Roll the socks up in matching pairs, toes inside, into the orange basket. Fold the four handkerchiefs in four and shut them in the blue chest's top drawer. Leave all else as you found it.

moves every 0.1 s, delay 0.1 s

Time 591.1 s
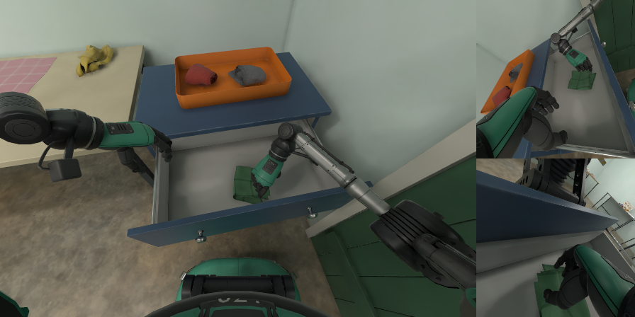C556 R529642315500600499436499423029t515517624i515577625m507544574r490540566l479539560e585586267 L453591309499600500421500439045t515484624i521423625m504423626r487422622l472420609e377532234 E500545

hold
R500498501
hold
hold
R500504496500498500500t500505500i500495500
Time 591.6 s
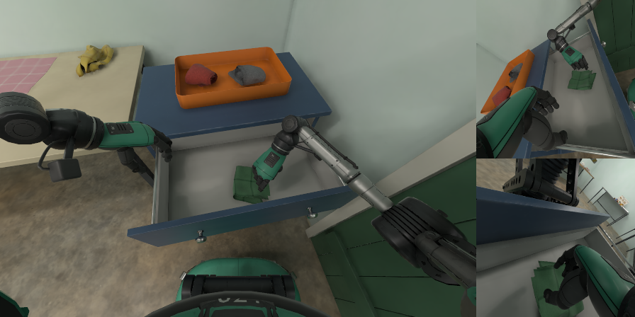C556 R529638318500600500432500426029t515516624i515577625m507544574r490540566l479539560e585585268 L453591309499600500421500439045t515484624i521423625m504423626r487422622l472420609e377532234 E500545

R499509493500497500500
R499511491500496500500t500501500i500499500
R499511491500496500500t500509499i501492499m500500499r500500499l500500499
R499511491500496500500t500501500i500499500m499500500r500500501l500501500
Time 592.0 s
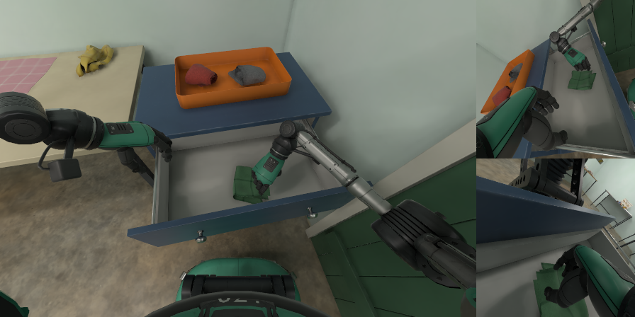C556 R529642315500600500436500423023t515520624i515573625m507544574r490540566l479539560e585586267 L453591309499600500421500439045t515484624i521423625m504423626r487422622l472420609e377532234 E500545

R499511491500496500500t500505499i500494499r501500500
R499510491500496500500t499497501i499503501m500500501r500500501l500500501
R499510491499496500500t500498501
hold
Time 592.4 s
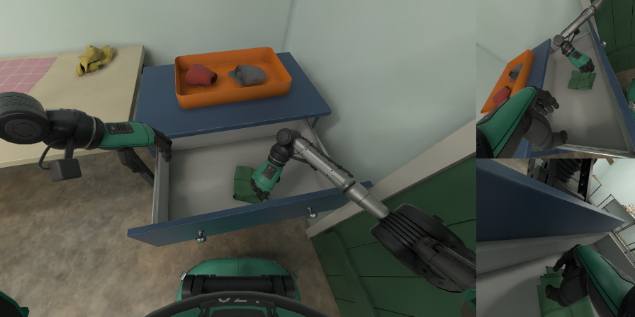C556 R529646312500600500440500420017t515524624i515569625m506544574r490540566l479540560e585587266 L453591309499600500421500439045t515484624i521423625m504423626r487422622l472420609e377532234 E500545

R500502498500499500500
hold
hold
hold
R500502500
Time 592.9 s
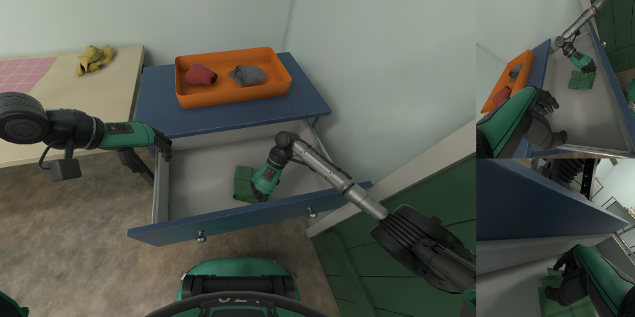C556 R528648311500600500442500419021t515522625i515572626m506544574r490540566l478539560e585588265 L453591309499600500421500439045t515484624i521423625m504423626r487422622l472420609e377532234 E500545

R500505500
R500507500
R500507500
R500507500
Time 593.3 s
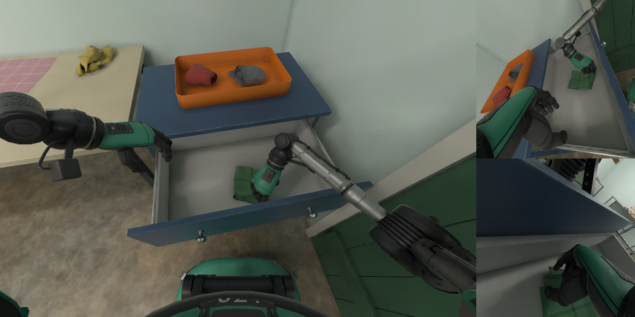C556 R528650311500600499442499419021t515522625i515572626m506544574r490540566l478539560e584588265 L453591309499600500421500439045t515484624i521423625m504423626r487422622l472420609e377532234 E500545

R500507500
hold
R500501500
hold
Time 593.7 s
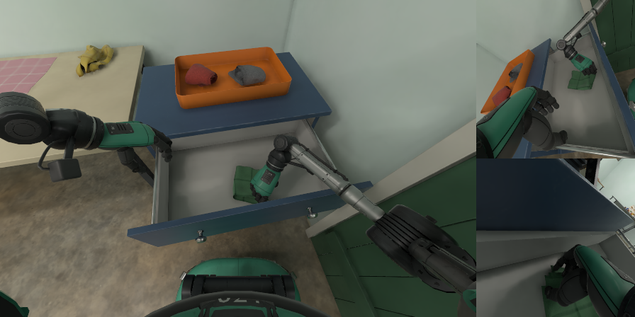C556 R528652311500600499442499419021t515522625i515572626m506544574r490540566l478539560e583588265 L453591309499600500421500439045t515484624i521423625m504423626r487422622l472420609e377532234 E500545

hold
hold
hold
R501500500
hold
Rt500500499
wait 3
R500501500t500500501
R500503500
R500504500
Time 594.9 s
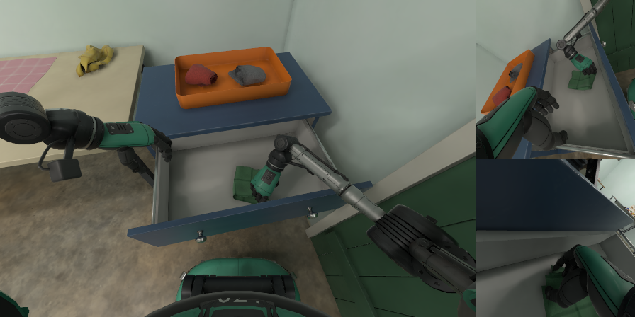C556 R528653311500600499442500419021t515522624i515572626m506544574r490540566l478539560e583588265 L453591309499600500421500439045t515484624i521423625m504423626r487422622l472420609e377532234 E500545

R500505499t500499500
hold
Ri500499499
hold
R500504500t499499501
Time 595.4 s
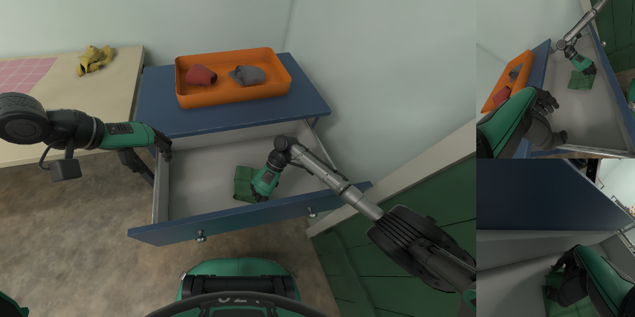C556 R528653311500600500442500419020t515522624i515571625m506544574r490540566l478539560e583588265 L453591309499600500421500439045t515484624i521423625m504423626r487422622l472420609e377532234 E500545

hold
Rt499498501i500501500
R501504499
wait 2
R500504499t499497500
hold
R500504499500500500500
hold
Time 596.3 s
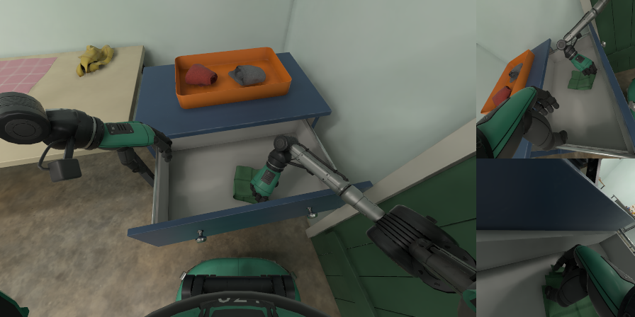C556 R528653311500600500442501419021t515522624i515572625m506544574r490540566l478539560e583588265 L453591309499600500421500439045t515484624i521423625m504423626r487422622l472420609e377532234 E500545

R500504499500500500500t500503500i500497500m500500499r500500499l501500499
R500504500500500499500t500508499i501493499m500500497r500500497l501500497
Rt500511498i501490498
R501504500t501508499m500500497r500500497l501500497
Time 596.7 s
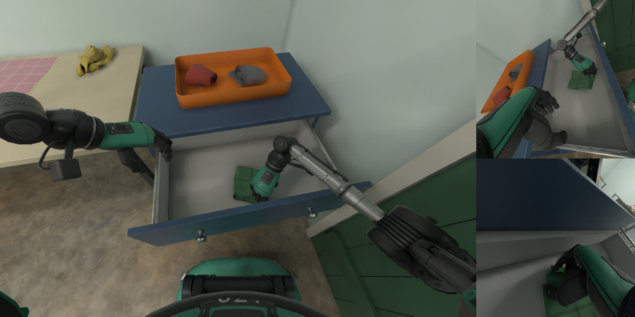C556 R528653311501600502441502419018t515524624i515571625m506544573r490540565l479539559e583588265 L453591309499600500421500439045t515484624i521423625m504423626r487422622l472420609e377532235 E500545

R501503499500500500500t500502500i500497500m500500497r500500497l501500497
Rt500499501i499502501m500500497r500500497
Rt500498501m500500497l500501498
Rr500501499l500501499
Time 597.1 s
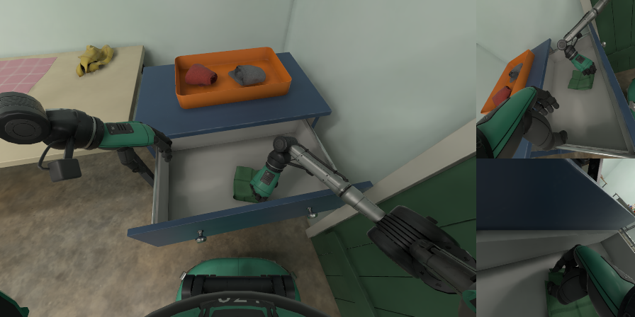C556 R528653311501600502441502419008t515531623i516564624m507544569r490540561l479539555e583588265 L453591309499600500421500439045t515484624i521423625m504423626r487422622l472420609e377532234 E500545

R500502499t501498501i500503501m499500500r500501500l500501500
R500500498499500501500t500495501i499505501m500500502r500500502l500500502
R499498498498500501500t500492501i499507501
R499496498498500501500t500495501i499503501m500500502r500500502
R498493498t500491500i500506500m500500502r500500502l500500502
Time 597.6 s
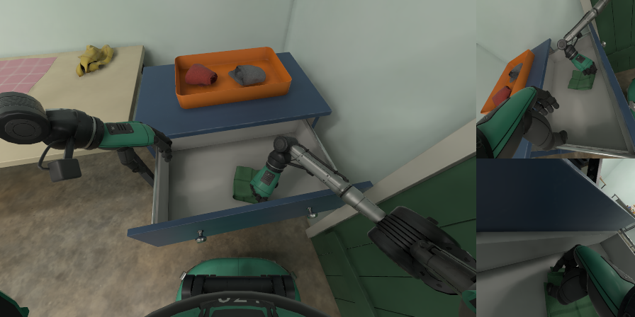C556 R528653311501600501442502419012t515528624i515567625m506544569r490540562l479540555e584588265 L453591309499600500421500439045t515484624i521423625m504423626r487422622l472420609e377532234 E500545

R499492498t500491500i500507500m500500502r500500502
R499491498t500493500m500500502r500500502l500500502
R498491498m500500503r500500502
R496490503500505500500
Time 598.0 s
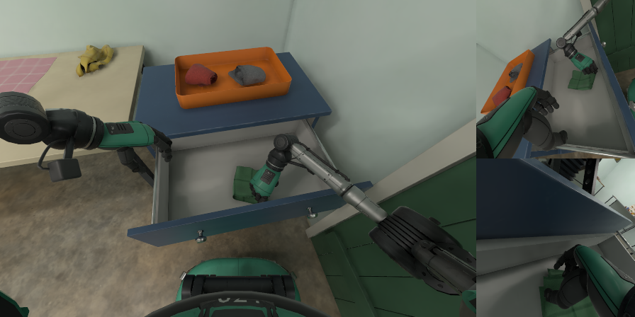C556 R528650310500600500441500419026t515518624i515575625m506544571r490540564l478540558e584588264 L453591309499600500421500439045t515484624i521423625m504423626r487422622l472420609e377532234 E500545

R494489511500512500500m500500502l500499501
R493488516500516501500
R492489517500517500500
R492489518500517500500
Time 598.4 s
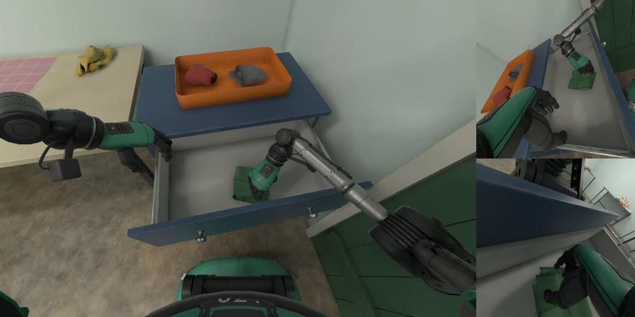C556 R525645313500600500431500428029t515516624i515577625m506543574r490540566l478539559e584588265 L453591309499600500421500439045t515484624i521423625m504423626r487422622l472420609e377532234 E500545

R492488517500517500500l501500500
R495491512500513500500
R498496505
hold
